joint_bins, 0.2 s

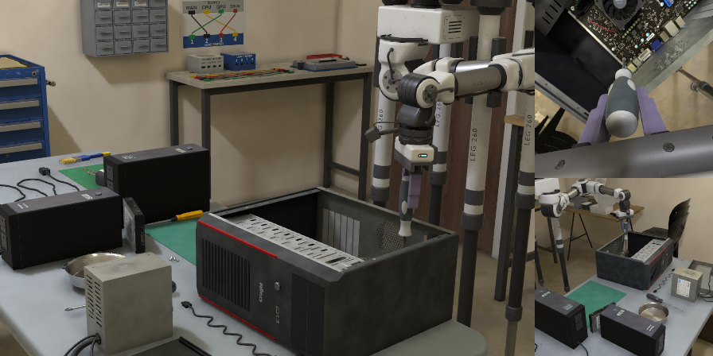R joints -98 101 90 111 80 85 22, 591 309 240, 2 0 -100, -56 -83 -1, 31. Torso joints 675. Base. Camera 1837 1256 731, -64 -71 -28, -75 67 1

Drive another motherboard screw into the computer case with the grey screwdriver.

129 135 132 130 125 122 38 50 128 128 128 128
